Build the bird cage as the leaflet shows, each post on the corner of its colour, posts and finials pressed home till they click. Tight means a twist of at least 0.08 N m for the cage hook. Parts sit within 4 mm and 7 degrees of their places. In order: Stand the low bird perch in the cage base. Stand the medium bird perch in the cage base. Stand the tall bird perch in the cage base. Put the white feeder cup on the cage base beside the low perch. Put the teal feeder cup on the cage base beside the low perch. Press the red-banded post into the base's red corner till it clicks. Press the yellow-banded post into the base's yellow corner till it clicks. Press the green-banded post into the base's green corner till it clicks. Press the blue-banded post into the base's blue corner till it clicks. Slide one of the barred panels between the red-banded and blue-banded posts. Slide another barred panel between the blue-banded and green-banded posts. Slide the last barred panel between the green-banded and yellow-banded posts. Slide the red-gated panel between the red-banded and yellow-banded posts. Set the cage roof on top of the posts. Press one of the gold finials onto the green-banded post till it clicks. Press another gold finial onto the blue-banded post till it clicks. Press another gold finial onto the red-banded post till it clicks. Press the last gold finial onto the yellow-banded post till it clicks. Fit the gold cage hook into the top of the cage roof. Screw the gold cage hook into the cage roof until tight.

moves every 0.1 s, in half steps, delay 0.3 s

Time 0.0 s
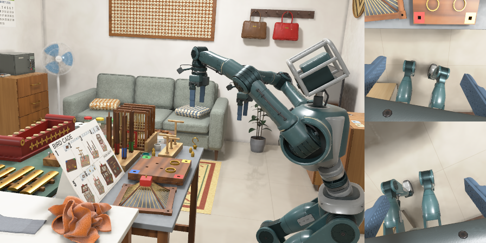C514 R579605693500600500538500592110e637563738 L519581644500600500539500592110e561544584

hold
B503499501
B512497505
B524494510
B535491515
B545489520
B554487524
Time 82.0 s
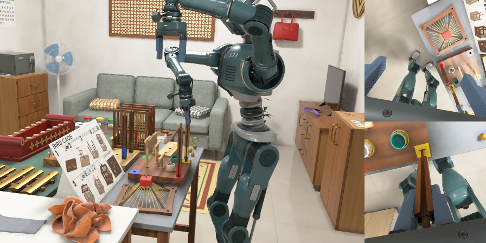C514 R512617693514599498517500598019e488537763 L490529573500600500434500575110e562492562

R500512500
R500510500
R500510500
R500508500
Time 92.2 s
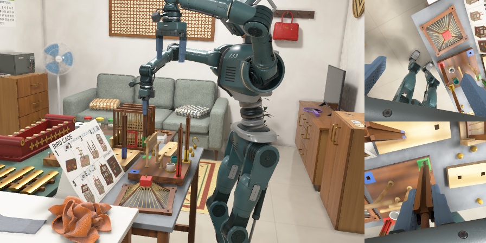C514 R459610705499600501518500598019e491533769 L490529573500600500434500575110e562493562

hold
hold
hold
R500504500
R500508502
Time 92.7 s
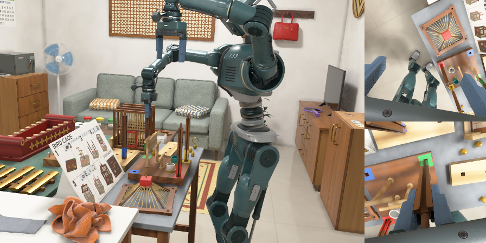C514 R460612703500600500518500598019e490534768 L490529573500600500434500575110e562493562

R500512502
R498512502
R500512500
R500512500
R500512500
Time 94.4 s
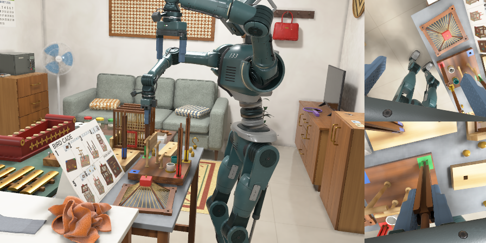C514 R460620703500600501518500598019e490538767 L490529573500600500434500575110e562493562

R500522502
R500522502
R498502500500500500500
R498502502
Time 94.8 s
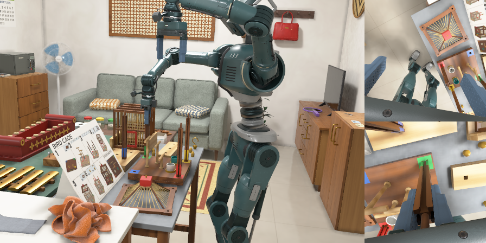C514 R460620703500600501518499598019e489538766 L490529573500600500434499575110e562493562

hold
hold
hold
hold
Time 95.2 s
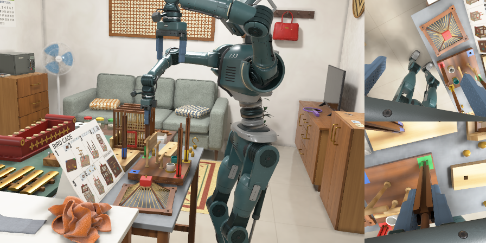C514 R460620703500600501518499598019e490538766 L490529573500600500434500575110e562493562

R500502502
R500500502
R500498502
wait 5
R500498502500500500526
hold
hold
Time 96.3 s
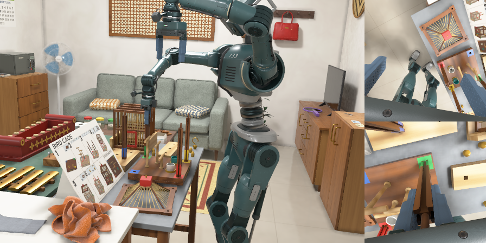C514 R460620703499600501518499598019e490538767 L490529573500600500434500575110e562493562

hold
hold
hold
R500492500
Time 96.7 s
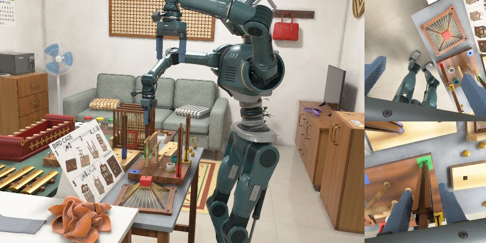C514 R460620704499600501518499598045e490538767 L490529573500600500434500575110e562493562

R500478500
R500460500
R500444500
R500436500
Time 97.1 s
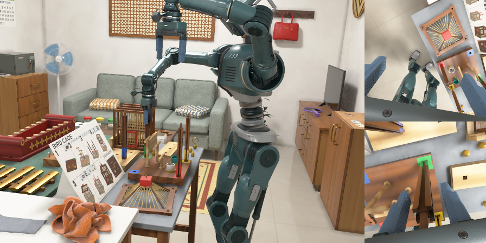C514 R460618704499600501518500598045e490537767 L490529573500600500434500575110e562493562

R498434500
R487440495
R468448489
R445460481
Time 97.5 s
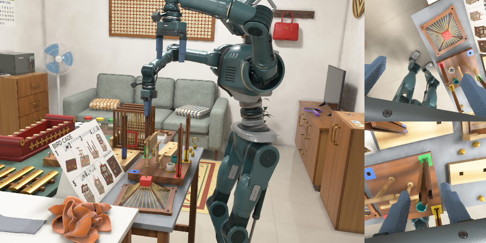C514 R460605704499600500518500598045e491532769 L490529573500600500434500575110e562493562

R424468475500502498500e477484446
R418484473
R428504476500502500500
R451522483
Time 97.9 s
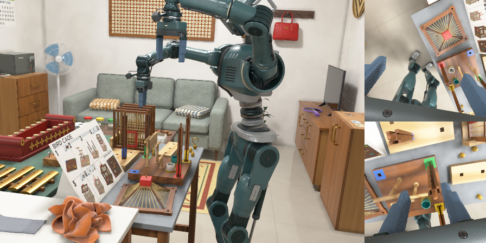C514 R450596700501600500518499598045e488529762 L490529573500600500434500575110e562493562

R475530492
R492526498
R498514500
hold
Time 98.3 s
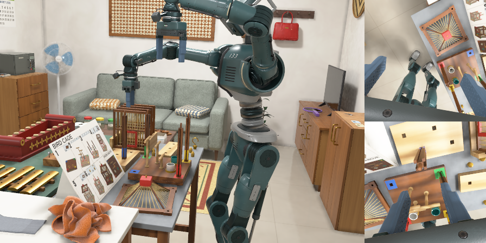C514 R439600696502600500519499598045e485531753 L490529573500600500434500575110e562493562

hold
hold
R493512503500502500500
R485526505
R478542505
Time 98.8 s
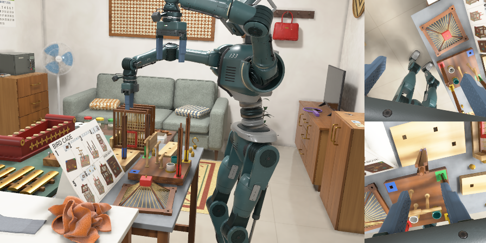C514 R438600696501600500519499598045e485532753 L490529573500600500434500575110e562493562

R474550504
R481550504
R487546501
R494542501
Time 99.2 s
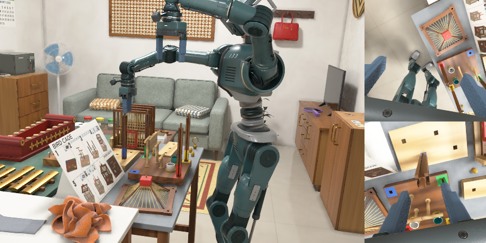C514 R434610697501600500520499598045e484536750 L490529573500600500434500575110e562493562

R498542500
R498538500
R500532500
R500518500
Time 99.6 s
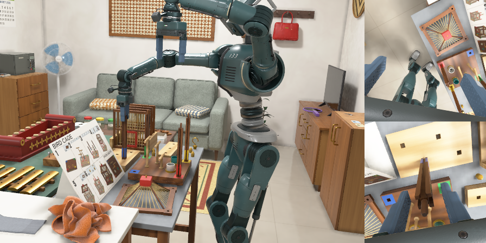C514 R433618698501600500520499598045e483542748 L490529573500600500434500575110e562493562

hold
hold
hold
R500500502500500500460
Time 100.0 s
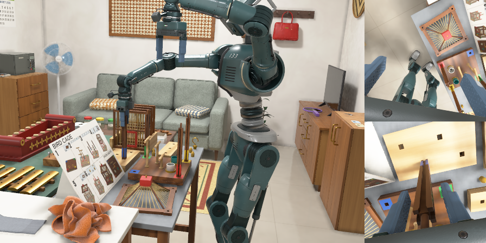C514 R433622698501600500520499598045e483544747 L490529573500600500434500575110e562493562

R500500502500500500460
R500500500500500500460
R500500500500500500467
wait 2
R500490500
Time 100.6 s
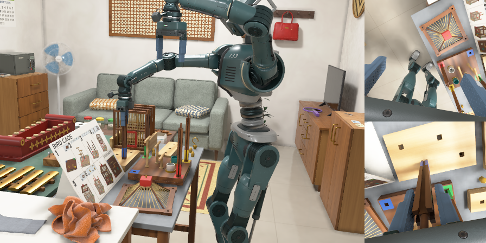C514 R433622698501600500520499598020e483544747 L490529573500600500434500575110e562493562

R500474500
R504452491
R512438472
R522436450
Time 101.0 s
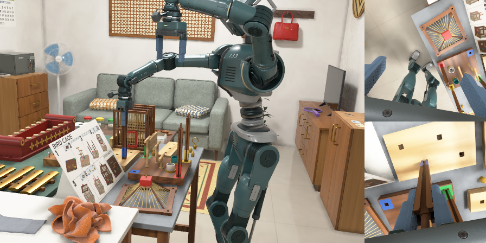C514 R433621698501600500520499598019e483543748 L490529573500600500434500575110e562493562

R531446427
R534464413e493472447
R538482406500498500500e494482437
R540498404e496498436
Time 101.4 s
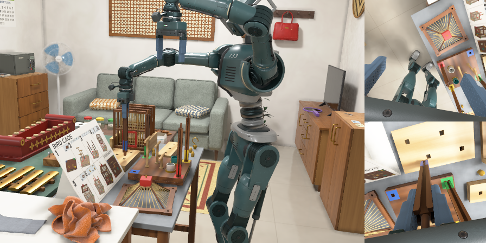C514 R436608690501600500520500598019e483537744 L490529573500600500434500575110e562493562

R540510402
R538518406
R533528417500498500500
R527530434
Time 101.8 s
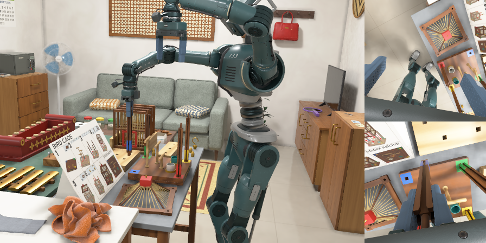C514 R444605670501600501519499598019e482535730 L490529573500600500434500575110e562493562

R518524455
R512516474
hold
R500502498
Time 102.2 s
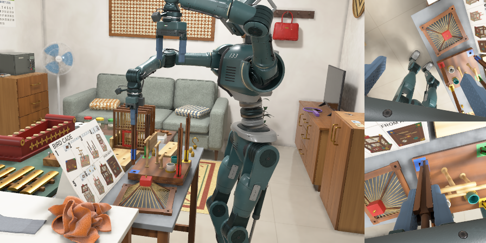C514 R451611653501600501518499598019e483539718 L490529573500600500434500575110e562493562

hold
R500500500
R500502500
R500506500
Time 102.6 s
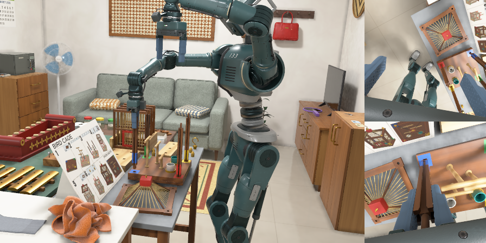C514 R451612652501600501519499598019e483540717 L490529573500600500434500575110e562493562

R500510500
R500512500
R500512500
R500512500
R500510500
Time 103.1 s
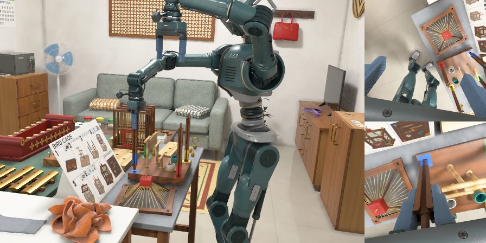C514 R451614652501600501518499598019e483541716 L490529573500600500434500575110e562493562

R500510500
R500510500
R500510500
R500508500
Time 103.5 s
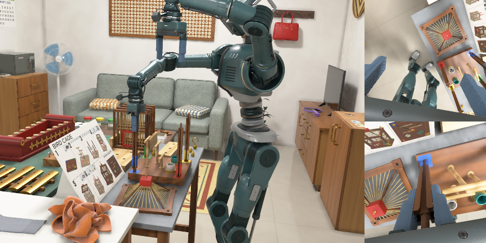C514 R451616652501600501519499598019e483542716 L490529573500600500434500575110e562493562

R500510500
R500510500
R500510500
R500508500
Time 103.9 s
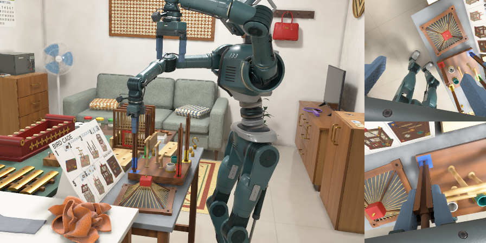C514 R451619652501600501519499598019e483544716 L490529573500600500434500575110e562493562

R500508500
R500508500
R500512500
R500514500
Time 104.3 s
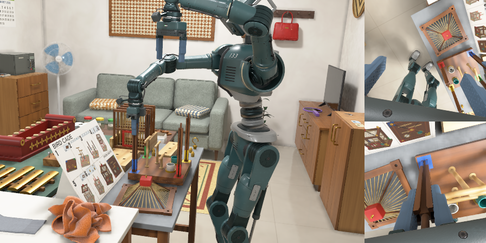C514 R451620652501600501519499598019e483544715 L490529573500600500434500575110e562493562

R500518500
R500520500
R500522500
R498500500
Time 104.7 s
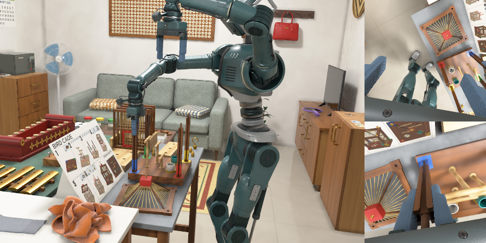C514 R451620652501600501519499598019e484545715 L490529573500600500434500575110e562493562

hold
hold
hold
hold
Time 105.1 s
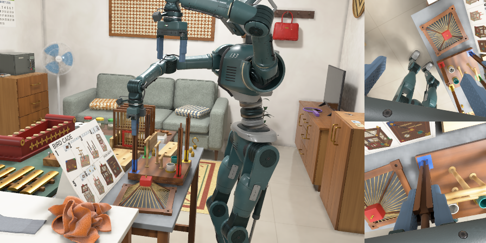C514 R451621652501600501519499598019e483545715 L490529573500600500434500575110e562493562

hold
R500500500
R500498500
hold
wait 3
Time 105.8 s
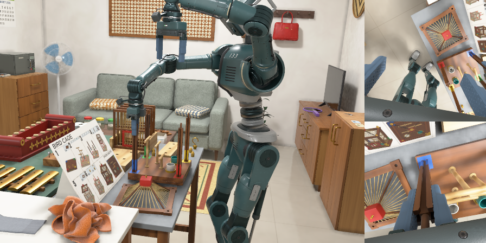C514 R451621652501600501519499598019e483545715 L490529573500600500434500575110e562493562

hold
R500498500500500500518
hold
hold
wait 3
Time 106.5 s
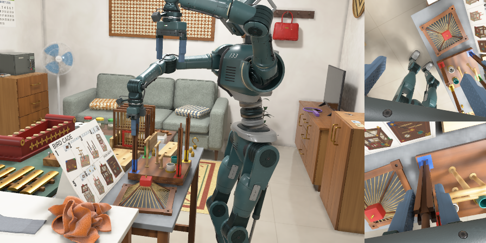C514 R451620652501600501519499598037e483544715 L490529573500600500434500575110e562493562

R500490500
R500474500
R500454500
R502438500
R500430502
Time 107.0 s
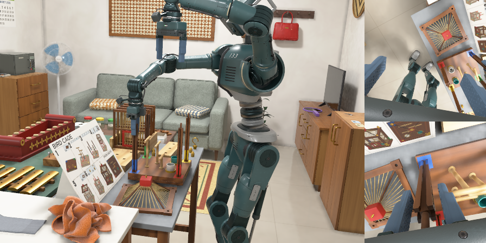C514 R451618652501600501519499598037e483543716 L490529573500600500434500575110e562493562

R499428506
R499438524
R496450554
R492462582
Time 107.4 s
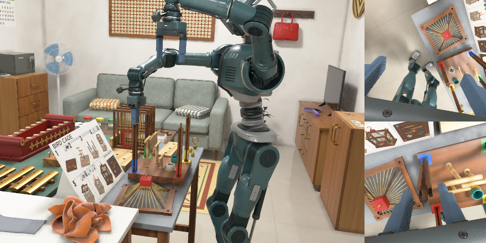C514 R451604652501600500519499598037e483536718 L490529573500600500434500575110e562493562

R490470600500500500500
R488476606
R488482606
R489486604e517486588
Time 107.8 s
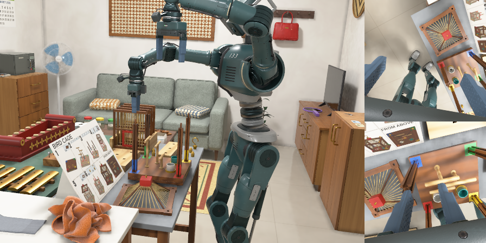C514 R450595667500600500518500598037e482530734 L490529573500600500434500575110e562493562

R490492606
R490496608
R490500610
R488500608
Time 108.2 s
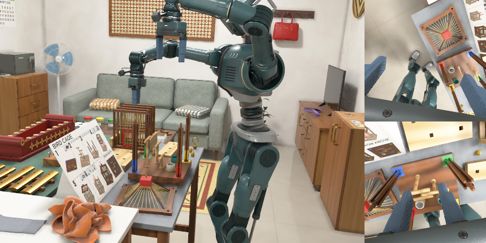C514 R447591690500600500518500598037e486527754 L490529573500600500434500575110e562493562

R488500608
R490502606
R490504606e540502560
R488510606
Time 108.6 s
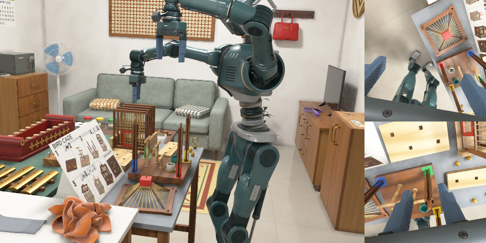C514 R445591713500600500518500598037e493529771 L490529573500600500434500575110e562493562

R488516606
R488526606
R489532602
R491536596
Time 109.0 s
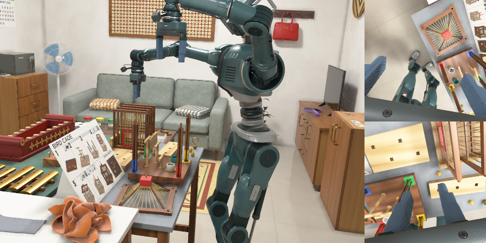C514 R443594739501600500518500598037e501531783 L490529573500600500434500575110e562493562

R492538588
R492534572
R494526554
R495514532
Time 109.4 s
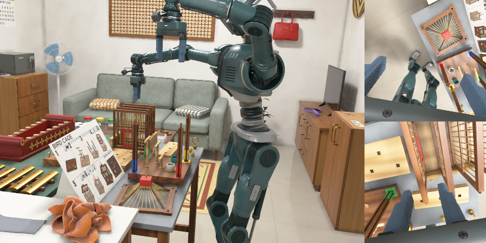C514 R441601757501600500518500598037e507535790 L490529573500600500434500575110e562493562

hold
R500500502
hold
hold
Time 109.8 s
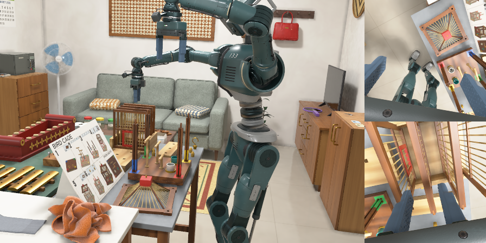C514 R441604765501600500518499598037e509536791 L490529573500600500434500575110e562493562

R492512500500498502496
R485524503e486500489
R481536504
R479542503
R485544503
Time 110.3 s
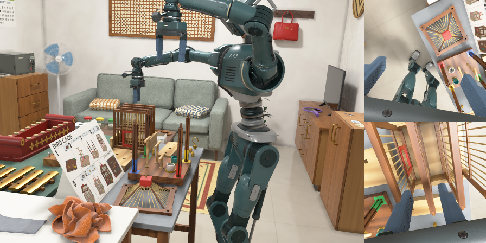C514 R440606765500600500518500598034e508537790 L490529573500600500434500575110e562493562

R491540502
R496536501
R498530500
R500516500
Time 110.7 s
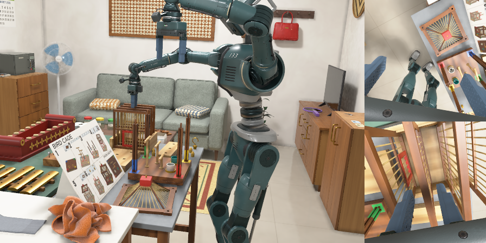C514 R436615765500600500518500598033e504539787 L490529573500600500434500575110e562493562

hold
hold
R500500500500500500466
hold
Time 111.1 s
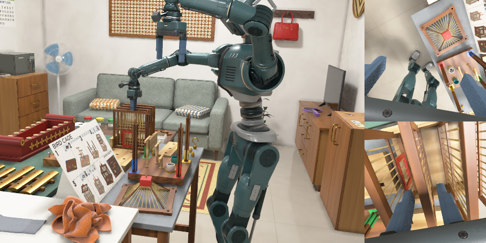C514 R436620766500600500518500598033e504541786 L490529573500600500434500575110e562493562

hold
hold
hold
hold
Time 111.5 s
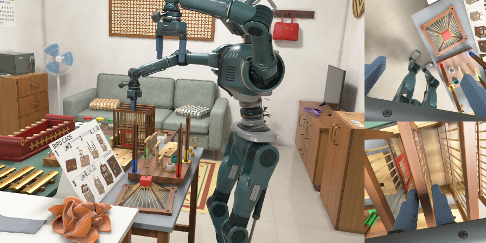C514 R436620766500600500518500598012e504541786 L490529573500600500434500575110e562493562

R500496500
R500480500
R500458500
R500432500
R498408500
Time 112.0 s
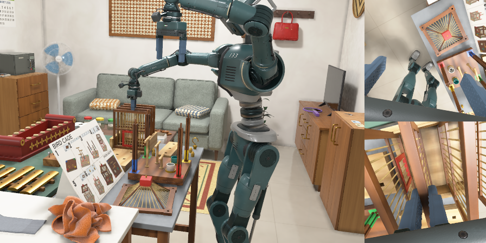C514 R436617766500600500518500598011e504540786 L490529573500600500434500575110e562493562

R500392500
R500388500
R500386498e502458498
R500388498
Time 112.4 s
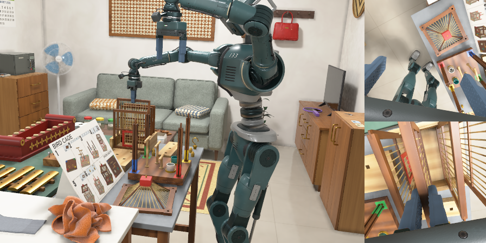C514 R436601766500600500518500598011e506535789 L490529573500600500434500575110e562493562

R498388498
R500390500
R500388500
R501386496502500500500
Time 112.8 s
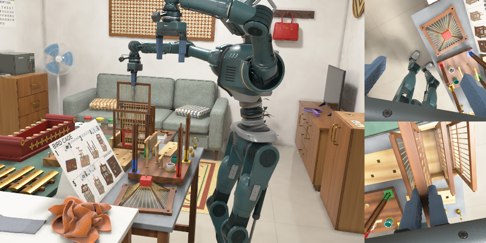C514 R436576765500600500518500598011e507527788 L490529573500600500434500575110e562493562

R504390482
R512398464
R522422437
R531450415e496470481
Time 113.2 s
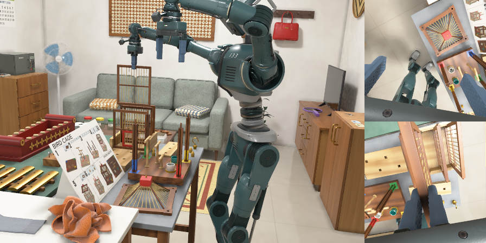C514 R436553764500600500518500598011e505519784 L490529573500600500434500575110e562493562

R535476399e496476483
R536492395
R538500394
R538502394
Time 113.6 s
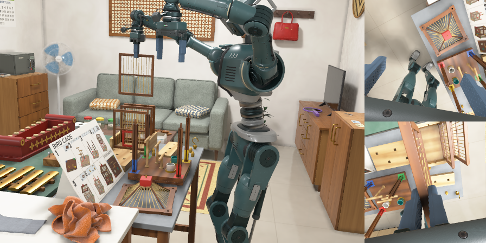C514 R442541747500600501518499598011e504513779 L490529573500600500434500575110e562493562

R539502392
R539502392e483480459
R539500392
R538500394
